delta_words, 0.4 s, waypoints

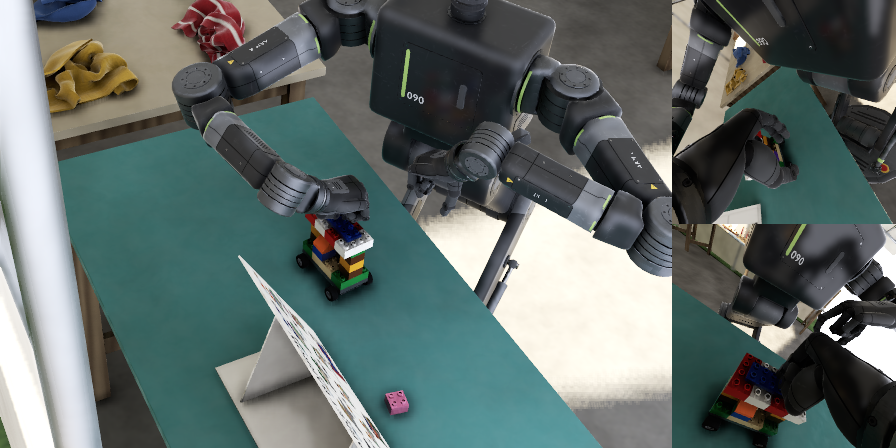R 115 1190 1267, 20 96 22, 81 -28 51, 0, tips 21 44 80, 17 48 124, 6 44 74, -10 40 66, -22 39 60. L 270 1138 1271, 0 100 0, 57 0 -82, 44, tips 15 -17 124, 23 -76 126, 7 -77 125, -10 -40 66, -21 -40 59. Base. Camera 1341, 6 69 72, 100 -8 0

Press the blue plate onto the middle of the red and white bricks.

R left 12 up 13 near 9 tipaway 0t500500500i500499499m500500500r500500501l500500500 L left 1 near 1 tipaway 0t500500500m500500500r500500500l500500500 B500500500
